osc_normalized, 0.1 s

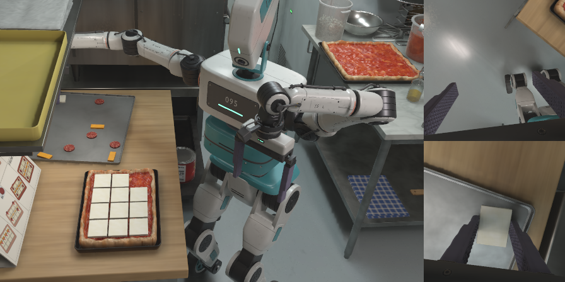R 249 -823 18, 10 -9 -99, -63 -77 1, 52. L 406 287 303, 0 0 -100, 0 -100 0, 128. Base. Camera 1241 739 1114, -65 -48 -59, -63 77 7

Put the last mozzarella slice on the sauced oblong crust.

[0.000, 0.000, 0.000, 0.000, 0.000, 0.000, 0.23, 0.000, 0.000, 0.000, 0.000, 0.000, 0.000, -1.00, 0.000, 0.000, 0.000]
